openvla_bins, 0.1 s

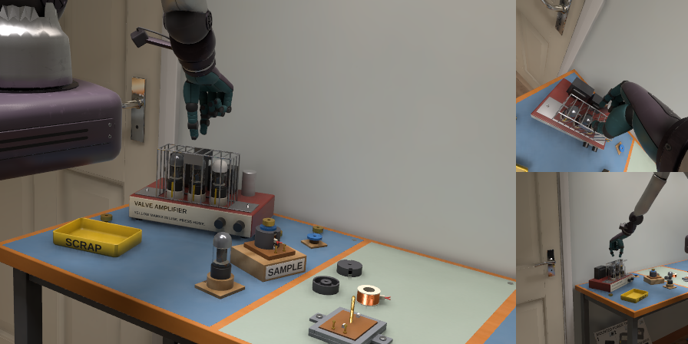R -110 -80 1381, -7 96 26, 30 -23 93, 18, tips 15 23 125, 15 70 126, 6 44 74, -10 40 67, -21 39 60. Camera 473, 7 -96 -26

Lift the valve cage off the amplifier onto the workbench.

128 128 128 128 128 128 49 128 128 128 128 128 128 128 128 128 128 128 128 128 128 128
